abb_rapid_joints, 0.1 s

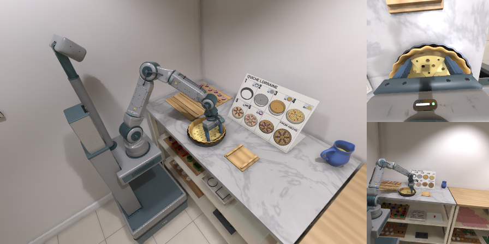R joints -5 30 -57 105 22 52 31, 431 -335 36, 0 -19 -98, -100 1 0, 87. Torso joints 376. Base. Camera -109 -882 820, 40 64 -65, 80 -60 -10
MoveAbsJ [-4.6,29.8,-56.7,104.8,22.0,51.6,31.4], vmax, fine, tool0;
g_MoveTo 86.7;
Set_torso [376.4];
Set_base [0.0,0.0,0.0];

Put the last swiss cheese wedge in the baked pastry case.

MoveAbsJ [-4.5,29.9,-56.6,104.8,22.1,51.5,31.3], vmax, fine, tool0;
g_MoveTo 101.7;
Set_base [0.1,0.0,0.0];
